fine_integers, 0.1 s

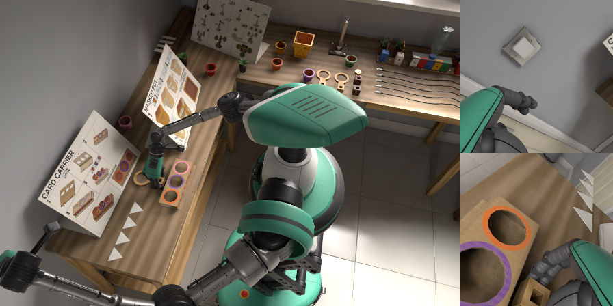R 523 -114 782, 0 -2 -100, 5 100 -2, 29, tips 15 23 124, 24 67 126, 7 67 125, -10 42 56, -22 42 51. L 586 435 1248, 0 0 -100, -99 16 0, 96, tips 15 12 123, 23 -106 124, 6 -106 125, -10 -40 66, -22 -39 59. Base. Camera 45 567 2153, 13 -54 -83, -97 -23 0
52291,-11354,78162,721,31388,-274,2864,1529,2337,12439,2353,6674,12574,687,6728,12522,-973,4235,5622,-2197,4190,5126,58628,43499,124783,-20368,23886,19,9600,1512,1232,12295,2342,-10569,12429,621,-10638,12509,-974,-4045,6579,-2161,-3854,5928,0,0,0

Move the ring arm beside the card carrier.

52335,-11355,77877,739,31350,-293,1418,1777,4523,11842,2280,5597,12277,627,5755,12157,-980,4250,5597,-2163,4164,5174,58607,43491,124795,-20369,23888,15,9600,1540,1186,12307,2333,-10560,12467,614,-10616,12512,-979,-3988,6538,-2071,-3879,5878,7,0,0
